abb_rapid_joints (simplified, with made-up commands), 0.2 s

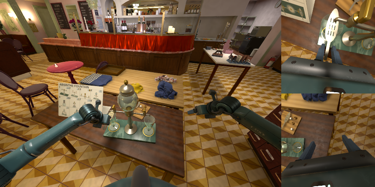R joints 29 61 -33 107 -130 64 28, 531 -349 996, 58 5 -81, 9 -100 0, 89. L joints 34 43 -46 108 -141 80 38, 498 219 931, 41 -5 -91, -13 -99 0, 22. Torso joints 496. Base. Head 0 36. Camera 117 0 1439, 81 0 -59, 0 -100 0
T_ROB_R: MoveAbsJ [29.2,61.1,-33.0,106.5,-130.2,64.2,28.3], v10, fine, tool0;
T_ROB_R: g_MoveTo 88.5;
T_ROB_L: MoveAbsJ [33.9,43.5,-46.0,107.7,-141.2,79.9,38.2], v10, fine, tool0;
T_ROB_L: g_MoveTo 22.0;
Set_torso [495.6];
Set_base [0.0,0.0,0.0];
Set_head [0.0,36.0];

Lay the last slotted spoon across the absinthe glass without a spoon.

T_ROB_L: MoveAbsJ [34.0,44.9,-45.0,111.0,-140.1,82.1,39.3], v100, fine, tool0;
Set_base [0.2,0.2,0.0];
